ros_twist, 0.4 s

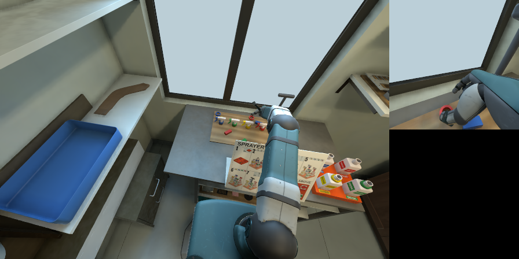R 848 -115 79, 39 37 -84, 69 -72 0, 33, tips 15 13 125, 15 80 126, 7 43 74. Base. Camera 14 187 855, 60 11 -79, 19 -98 0

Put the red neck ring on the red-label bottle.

twist: {linear: {x: 0.007, y: 0.006, z: -0.016}, angular: {x: 0.01, y: -0.01, z: 0.00}}
gripper: {position: 0.034}
thumb: {thumb_x: 0.000, thumb_y: 0.000, thumb_z: 0.000}
index: {index_x: 0.000, index_y: 0.000, index_z: 0.000}
middle: {middle_x: 0.000, middle_y: 0.000, middle_z: 0.000}
cmd_vel: {linear: {x: 0.000, y: 0.000}, angular: {z: 0.000}}
